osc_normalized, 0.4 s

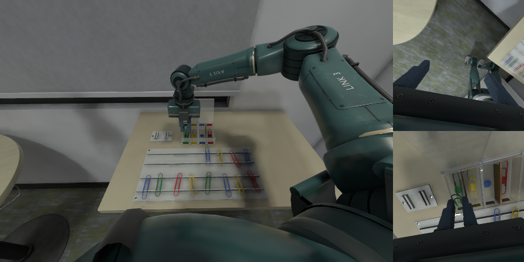R 509 -148 54, 0 2 -100, -38 -92 -2, 16. L 389 395 374, 0 0 -100, 0 -100 0, 110. Base. Head -22 44. Camera 105 -31 444, 67 -27 -69, -38 -93 0

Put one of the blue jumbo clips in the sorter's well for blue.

[0.001, 0.001, -0.027, 0.002, 0.006, 0.004, 0.48, 0.000, 0.000, 0.000, 0.000, 0.000, 0.000, -1.00, 0.000, 0.000, 0.000, 0.000, 0.000]
